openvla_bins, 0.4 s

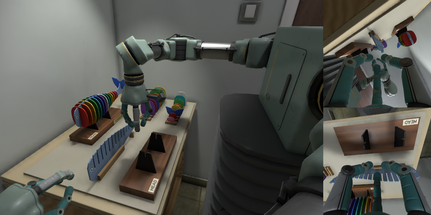R -83 59 600, 0 90 44, -80 27 -54, 24, tips 0 -20 147, 17 10 146, -17 10 147. L -237 185 426, 27 -6 96, -96 -14 26, 23, tips 0 20 147, 17 -10 147, -16 -9 147. Base. Camera 472, 1 -90 -43

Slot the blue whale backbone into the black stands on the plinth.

109 125 123 126 178 153 44 128 128 128 128 128 128 128 128 128 128 128 128 128 128 128 42 128 128 128 128 128 128 128 128 128 128 128 128
